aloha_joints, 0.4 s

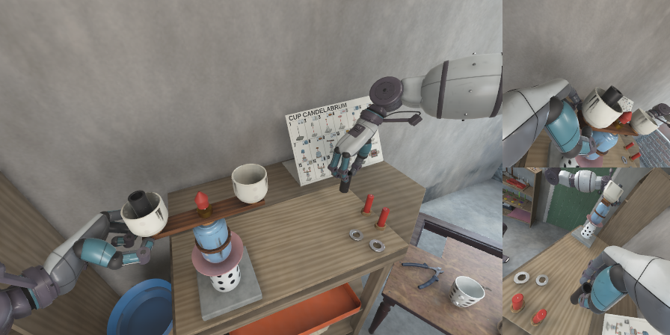R joints 98 65 -96 84 124 -61 -72, 691 -403 179, 0 0 -100, 21 98 0, 20, tips 21 37 153, 34 77 155, 9 78 154. L joints 46 29 -9 88 92 -71 22, 749 165 291, -25 -90 -37, -96 27 -1, 19, tips 24 -30 133, 25 -85 136, 9 -55 78. Torso joints 534. Camera 374 142 652, 69 -41 -59, -57 -81 -10
[0.810, 0.505, -0.155, 1.543, 1.614, -1.244, 0.385, 0.16, 0.024, -0.030, 0.133, 0.025, -0.085, 0.136, 0.009, -0.055, 0.078, 1.717, 1.128, -1.684, 1.459, 2.171, -1.073, -1.254, 0.17, 0.021, 0.037, 0.153, 0.034, 0.077, 0.155, 0.009, 0.078, 0.154, 0.534]

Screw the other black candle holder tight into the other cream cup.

[0.809, 0.505, -0.155, 1.542, 1.614, -1.245, 0.383, 0.04, 0.025, -0.040, 0.130, 0.028, -0.073, 0.131, 0.009, -0.055, 0.078, 1.798, 1.020, -1.649, 1.475, 2.195, -1.274, -1.329, 0.04, 0.024, 0.051, 0.149, 0.033, 0.068, 0.152, 0.008, 0.072, 0.152, 0.534]
